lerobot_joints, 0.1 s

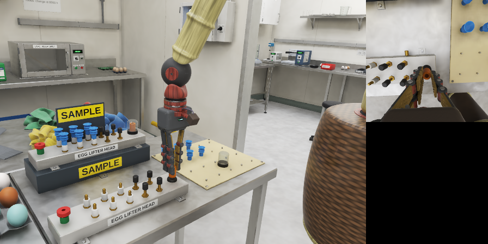R joints -38 30 39 86 0 24 34, 460 339 935, -1 0 -100, 7 -100 0, 19. Torso joints 411. Base. Camera -159 793 1319, 75 -59 -31, -60 -80 5
{"j1.pos": -38.1, "j2.pos": 29.9, "j3.pos": 39.5, "j4.pos": 86.3, "j5.pos": 0.5, "j6.pos": 24.4, "j7.pos": 33.8, "grip.pos": 14, "t1.pos": 410.7, "forward.pos": 0.0, "left.pos": 0.0, "turn_left.pos": 0.0}

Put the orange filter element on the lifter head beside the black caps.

{"j1.pos": -38.1, "j2.pos": 30.5, "j3.pos": 39.6, "j4.pos": 86.0, "j5.pos": 0.5, "j6.pos": 24.0, "j7.pos": 33.8, "grip.pos": 0, "t1.pos": 410.7, "forward.pos": 0.0, "left.pos": 0.1, "turn_left.pos": 0.0}
